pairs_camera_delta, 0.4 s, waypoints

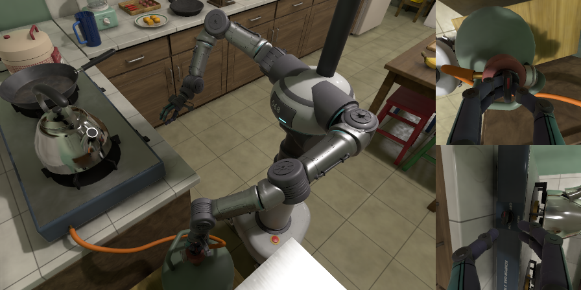R -187 -88 953, -57 80 -21, -21 -39 -90, 22, tips 0 -17 96, 8 16 97, -8 16 97. L -65 295 772, -16 72 67, -92 13 -37, 3, tips 0 6 95, 8 -9 97, -8 -7 96. Camera 1527, 1 -69 -73

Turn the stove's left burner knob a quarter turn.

R: position x=-19 y=+27 z=+9 rotation rx=-13.3 ry=+5.8 rz=+8.8 grip=+1 thumb thumb_x=+0 thumb_y=+0 thumb_z=+0 | L: position x=+1 y=+0 z=-1 rotation rx=-6.7 ry=+28.5 rz=+26.5 grip=-3 thumb thumb_x=+0 thumb_y=-30 thumb_z=-31 index index_x=+0 index_y=+30 index_z=-21 middle middle_x=+0 middle_y=+27 middle_z=-18
